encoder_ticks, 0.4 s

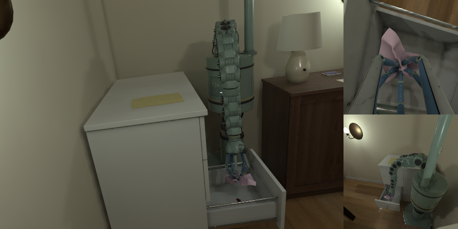R joints -29 36 -2 18 -6 -5 123, 409 256 139, 20 18 -96, 11 -98 -16, 5, tips 0 -8 189, 9 -3 189, 5 7 190, -6 8 189, -9 -3 189. Torso joints 154. Camera 1360 754 910, -68 -65 -35, -65 75 -12
1716,2457,2028,2256,1981,1986,3446,5,0,-8,189,9,-3,189,5,7,190,-6,8,189,-9,-3,189,154

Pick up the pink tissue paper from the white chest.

1715,2455,2028,2258,1980,1985,3447,15,0,8,181,-15,5,177,-10,-14,177,9,-13,177,15,5,178,116
